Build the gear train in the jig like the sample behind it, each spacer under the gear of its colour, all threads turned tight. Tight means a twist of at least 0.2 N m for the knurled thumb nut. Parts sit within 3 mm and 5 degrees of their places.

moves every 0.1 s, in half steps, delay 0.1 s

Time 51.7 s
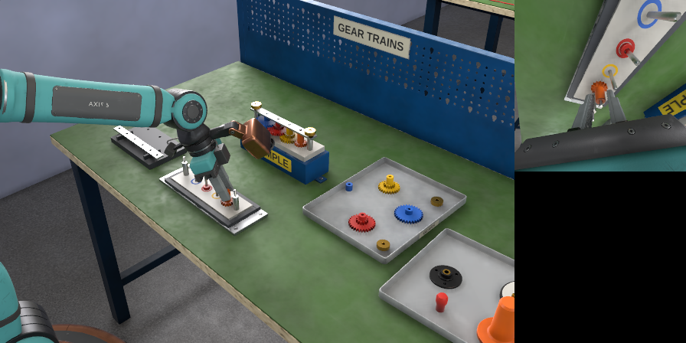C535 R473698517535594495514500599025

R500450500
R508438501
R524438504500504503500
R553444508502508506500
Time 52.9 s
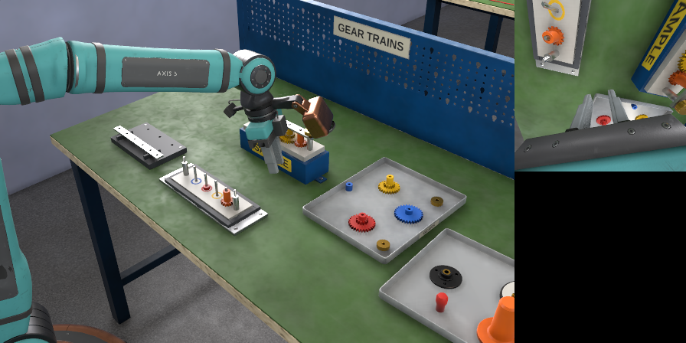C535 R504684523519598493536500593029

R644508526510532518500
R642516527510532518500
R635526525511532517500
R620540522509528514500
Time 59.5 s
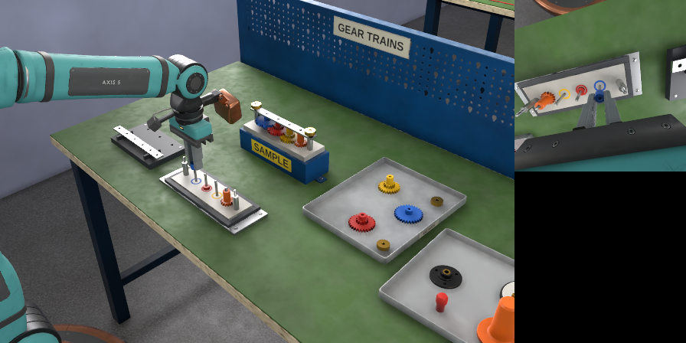C535 R453693541501600500435501576015

R499514498
R499514498
R499514498
R499512498
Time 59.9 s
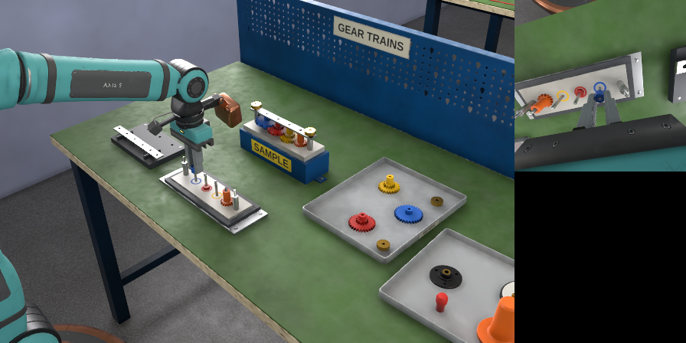C535 R453696541500600500435501576015

R499512498
R497512500
R497514500
R497514500
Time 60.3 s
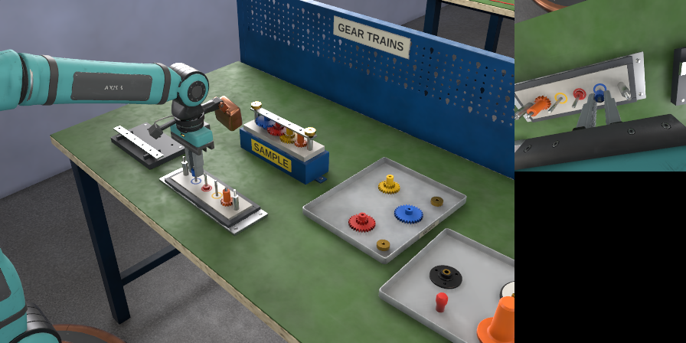C535 R453698541500600500435500576015

R499514498
R499514498
R499514498
R499514498
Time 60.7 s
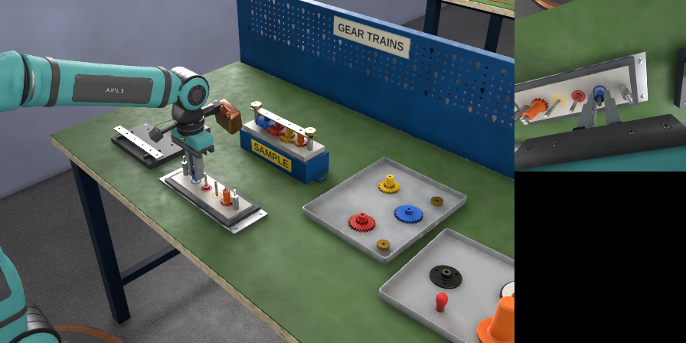C535 R453700541500600500435501576015

R499512498
hold
hold
hold
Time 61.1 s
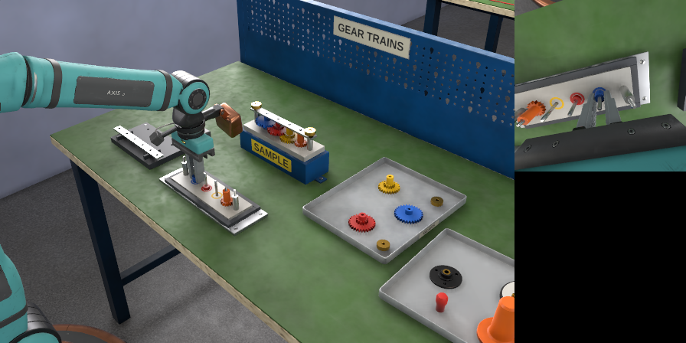C535 R453703541500600500435500576015

R497500500500500500510
hold
hold
R499498498
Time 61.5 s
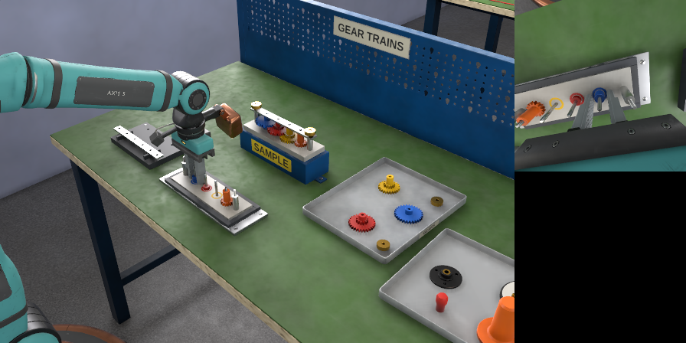C535 R453703541500600500435500576025

R499482498
R499456498
R499422498
R499392498
R506378498500500500510
